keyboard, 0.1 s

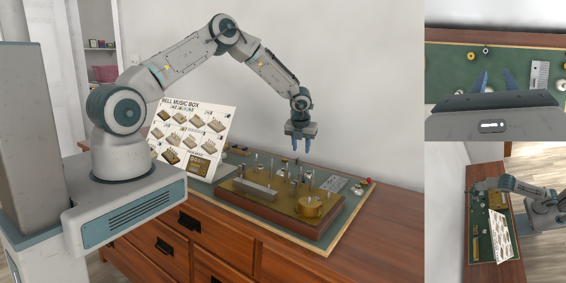R 352 350 989, 21 92 32, 83 0 -56, 38. Base. Camera 462, 0 31 95, 100 0 0

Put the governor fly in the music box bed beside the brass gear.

> d3 f5 w20 e1
